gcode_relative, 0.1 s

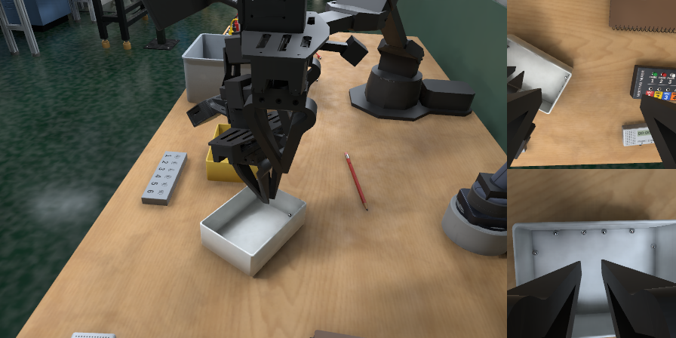R 336 52 80, -18 21 -96, 48 87 10, 14. L 314 169 243, -2 4 -100, 5 100 4, 66. Camera 307 466 427, 9 -80 -59, -99 -13 2

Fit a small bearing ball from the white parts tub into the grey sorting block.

T1 G91 G1 X-5.1 Y2.7 Z-12.7 A-1.2 B-0.4 C-0.6 S13.5
